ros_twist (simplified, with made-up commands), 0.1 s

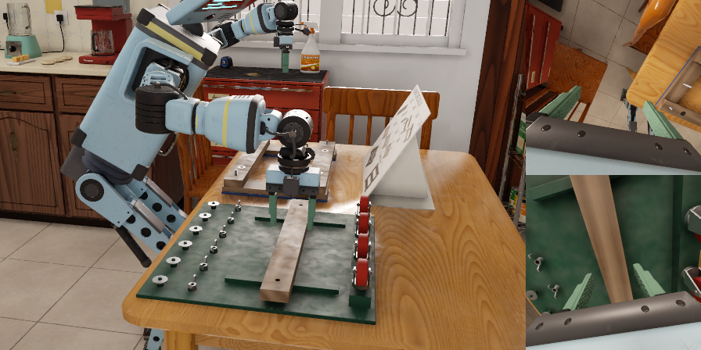R 407 -675 840, 0 0 -100, 98 -20 0, 70. L 449 377 1019, 1 0 -100, 0 -100 0, 110. Base. Camera 311 -1791 1338, 3 94 -33, 100 -2 2

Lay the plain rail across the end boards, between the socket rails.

right_twist: {linear: {x: 0.001, y: 0.003, z: -0.098}, angular: {x: 0.00, y: 0.00, z: 0.00}}
right_gripper: {position: 0.070}
left_twist: {linear: {x: 0.000, y: 0.000, z: 0.000}, angular: {x: 0.00, y: 0.00, z: 0.00}}
left_gripper: {position: 0.110}
cmd_vel: {linear: {x: 0.000, y: 0.000}, angular: {z: 0.00}}
